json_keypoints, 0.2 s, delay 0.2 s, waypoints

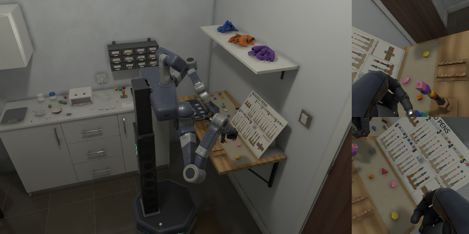R 320 -290 1067, 0 0 -100, 87 49 0, 13, tips 17 27 106, 18 66 108, 6 43 74, -10 40 66, -21 39 59. L 345 -18 1014, 0 0 -100, -60 80 0, 0, tips 22 -36 106, 19 -57 108, 6 -45 62, -11 -43 56, -22 -42 51. Base. Camera -297 -1358 2062, 23 79 -57, 96 -28 0
{"right": {"points": [320.0, -290.7, 1186.5, 305.7, -298.5, 1066.5, 334.4, -282.2, 1066.6], "thumb": [17.0, 26.8, 106.3], "index": [17.5, 66.4, 107.6], "middle": [6.2, 43.2, 73.9], "ring": [-9.7, 40.3, 65.8], "little": [-21.4, 39.4, 59.2]}, "left": {"points": [345.1, -18.1, 1134.4, 339.3, -9.5, 1014.4, 351.4, -25.7, 1014.4], "thumb": [21.5, -35.9, 106.2], "index": [18.6, -57.5, 108.5], "middle": [6.5, -44.8, 62.4], "ring": [-10.6, -42.8, 55.7], "little": [-22.3, -42.0, 50.7]}, "base": [0.0, 0.0, 0.000]}

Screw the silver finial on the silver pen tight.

{"right": {"points": [320.1, -290.8, 1186.5, 306.0, -298.9, 1066.5, 334.7, -282.6, 1066.5], "thumb": [17.0, 26.8, 106.2], "index": [17.5, 66.3, 107.5], "middle": [6.2, 43.6, 73.4], "ring": [-9.7, 40.3, 65.9], "little": [-21.2, 39.5, 59.3]}, "left": {"points": [345.0, -18.0, 1133.2, 339.7, -8.7, 1013.2, 349.7, -26.7, 1013.1], "thumb": [18.4, -50.9, 96.2], "index": [22.6, -39.5, 96.5], "middle": [6.5, -43.6, 63.2], "ring": [-10.8, -43.0, 55.4], "little": [-21.8, -42.1, 50.8]}, "base": [0.1, -0.1, 0.000]}
